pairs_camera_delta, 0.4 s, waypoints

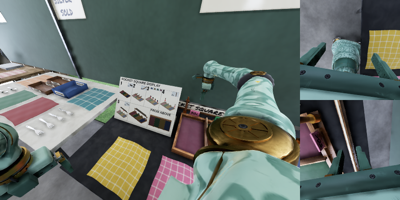R 376 -20 732, 1 83 56, 41 -52 75, 30. L -305 252 296, 0 82 57, 64 -44 63, 110. Base. Head -50 35. Camera 1338, 0 -82 -57

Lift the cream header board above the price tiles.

R: position x=-6 y=+1 z=+6 rotation rx=+0.2 ry=+0.0 rz=+0.0 | L: position x=+0 y=+0 z=+0 | base forward=+0 left=+0 turn_left=+0.0
